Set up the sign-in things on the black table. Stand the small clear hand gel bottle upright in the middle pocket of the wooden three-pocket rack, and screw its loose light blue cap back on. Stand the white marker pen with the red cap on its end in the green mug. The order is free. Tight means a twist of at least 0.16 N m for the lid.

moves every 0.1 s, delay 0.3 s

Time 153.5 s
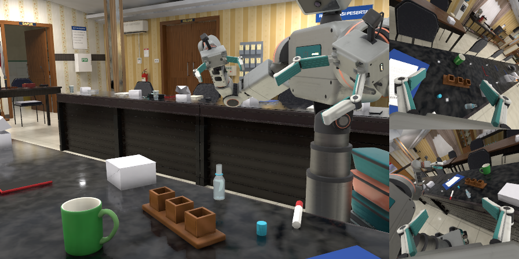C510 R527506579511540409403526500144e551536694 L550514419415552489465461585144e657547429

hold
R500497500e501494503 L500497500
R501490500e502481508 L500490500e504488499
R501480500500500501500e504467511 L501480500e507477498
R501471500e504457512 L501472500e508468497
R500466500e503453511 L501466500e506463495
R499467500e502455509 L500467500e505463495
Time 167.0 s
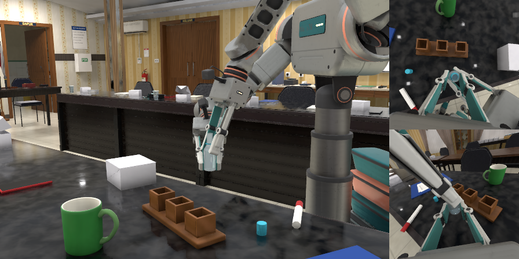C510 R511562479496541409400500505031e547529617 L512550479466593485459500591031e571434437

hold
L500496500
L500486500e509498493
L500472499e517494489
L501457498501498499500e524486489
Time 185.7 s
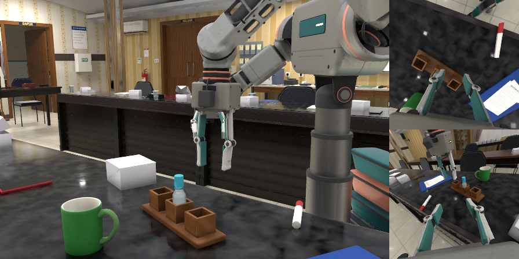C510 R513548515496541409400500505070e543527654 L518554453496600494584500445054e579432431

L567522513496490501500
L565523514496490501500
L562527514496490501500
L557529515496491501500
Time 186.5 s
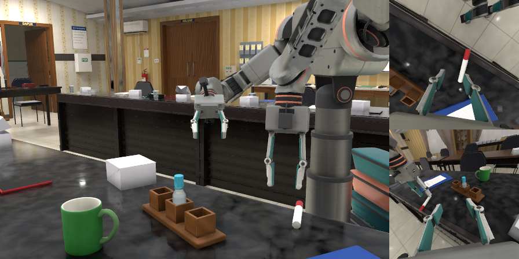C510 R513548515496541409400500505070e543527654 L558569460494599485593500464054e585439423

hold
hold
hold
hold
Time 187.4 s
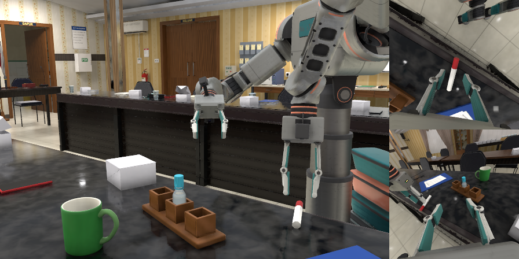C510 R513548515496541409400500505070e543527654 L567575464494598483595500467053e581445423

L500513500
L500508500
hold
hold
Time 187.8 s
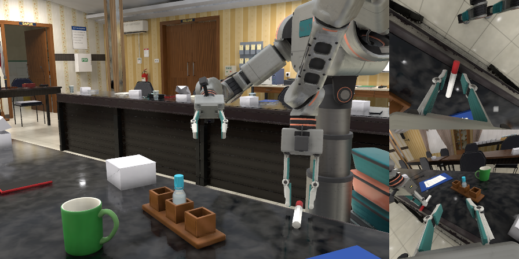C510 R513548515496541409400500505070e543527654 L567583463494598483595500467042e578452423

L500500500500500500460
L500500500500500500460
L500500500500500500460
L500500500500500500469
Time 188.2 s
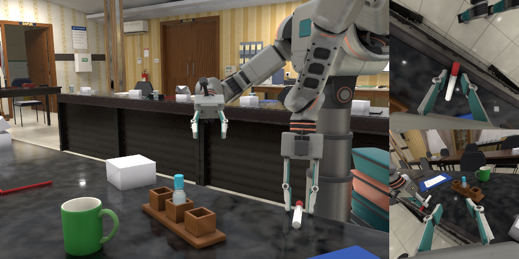C510 R513548515496541409400500505070e543527654 L567585463494598483595500467042e577454423

hold
hold
hold
hold
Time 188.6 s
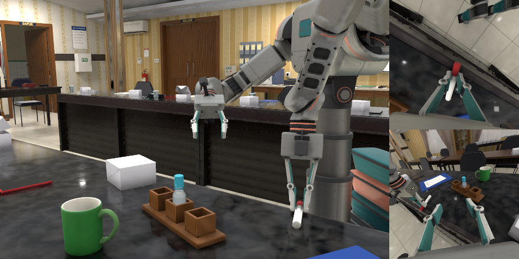C510 R513548515496541409400500505070e543527654 L567585463494598483595500467017e577454423

L500487500
L499474498
L493461488503496499500
L488456477505492498500
L483458470509487497500
L481463468512483497500
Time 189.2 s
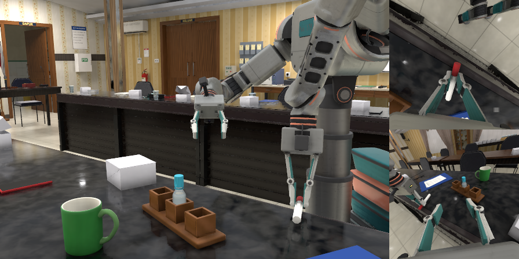C510 R513548515496541409400500505070e543527654 L566580463494598484595500467017e579451422

L480468468514481497500
L479471468515480498500
L480472469516479499500
L481472469516479500500
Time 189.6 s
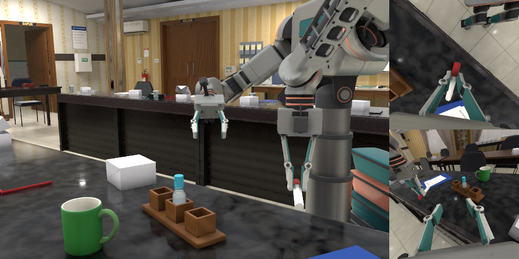C510 R513548515496541409400500505070e543527654 L561567454499600493598500481017e595437419

L481472470516479501500
L481473470515480502500
L480473470515480503500
L480473469515480504500
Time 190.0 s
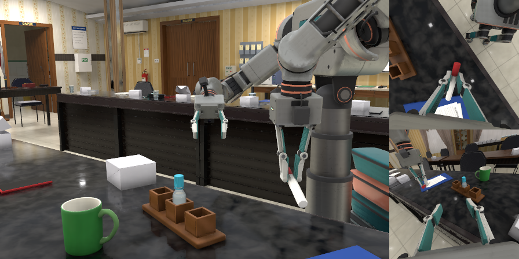C510 R513548515496541409400500505070e543527654 L555558443500599511600500505017e612435415

L478473470515479504500
L475474471514479505500
L470477474514479506500
L465480478513480507500
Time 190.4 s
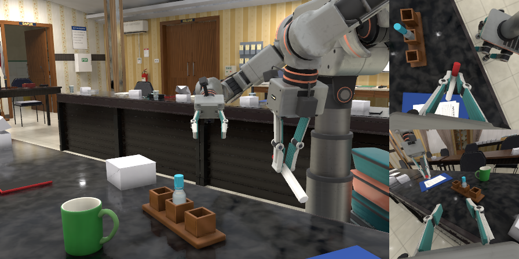C510 R513548515496541409400500505070e543527654 L547547432491595529595500531017e625441411

L460484483513480508500
L456488487513479509500
L453492492512479510500
L452495495512479511500
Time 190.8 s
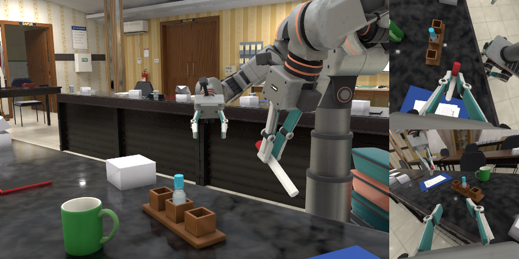C510 R513548515496541409400500505070e543527654 L536540425477589540586499552017e628449408

L452496498511479512500
L451496499510479512500
L451496499509479513500
L451497499509479513500
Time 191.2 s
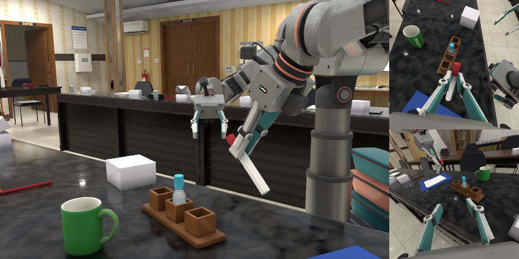C510 R513548515496541409400500505070e543527654 L521538423458579544571499570017e628460406

L450497498508478514500
L450497498507478514500
L449496498506478515500
L450496499505479516500
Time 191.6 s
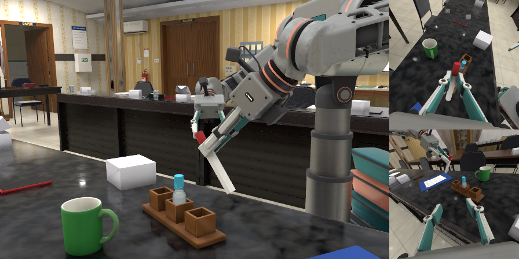C510 R513548515496541409400500505070e543527654 L508537423440569541556499583017e628471405

L449495499504479516500
L447495499504479516500
L440494500503482514500
L433494500502486512500
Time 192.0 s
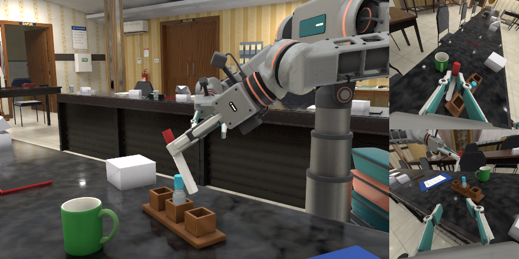C510 R513548515496541409400500505070e543527654 L491537422422556529534499594017e627488407

L427494500500491508500
L425495499
L425495500
L429496500
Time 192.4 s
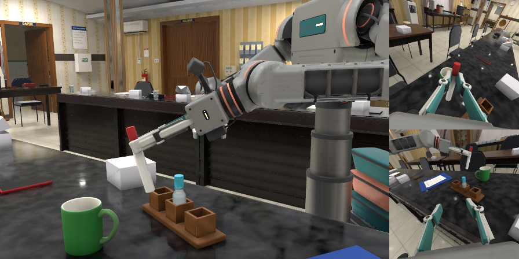C510 R513548515496541409400500505070e543527654 L469535422410542514515499599017e612506413

L445502501
L464509501
L482510501
hold
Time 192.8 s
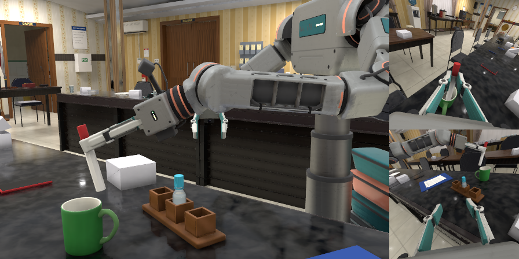C510 R513548515496541409400500505070e543527654 L446535422410541513514499599017e589512424

hold
L499501500
hold
L500500500
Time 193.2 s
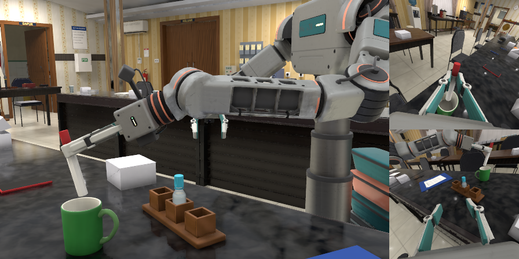C510 R513548515496541409400500505070e543527654 L442537422409541512513500599017e585513427

L500504500
L501512500500500501500
L501524500500500502500
L502535500500500504500
L503544501501500504500
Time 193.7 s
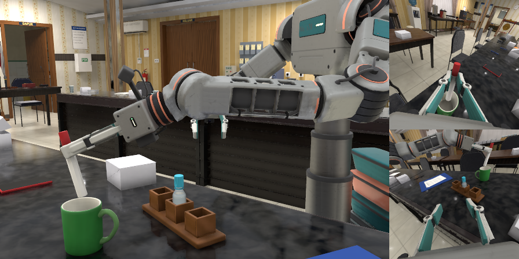C510 R513548515496541409400500505070e543527654 L442538422409541512513500599017e585513427

L503547501501500504500
L503545500
L502538500
L502529500
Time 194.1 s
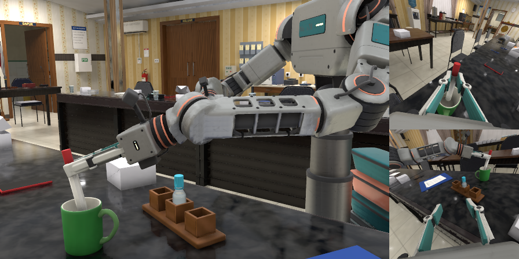C510 R513548515496541409400500505070e543527654 L443551423408537513514500599017e585520432

L501520500
L501513500
hold
hold
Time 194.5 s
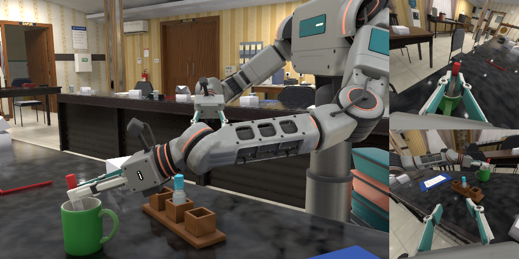C510 R513548515496541409400500505070e543527654 L443561423408536513514499599017e584524436

hold
hold
L500500500500500500511
hold
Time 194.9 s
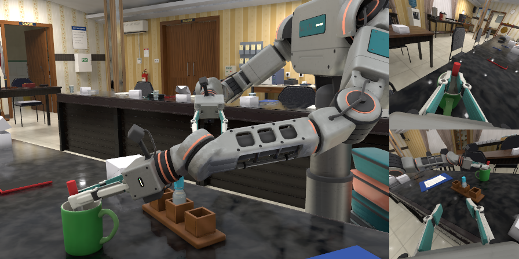C510 R513548515496541409400500505070e543527654 L443563423408536513514500599017e584526437

hold
hold
hold
hold
L504497499
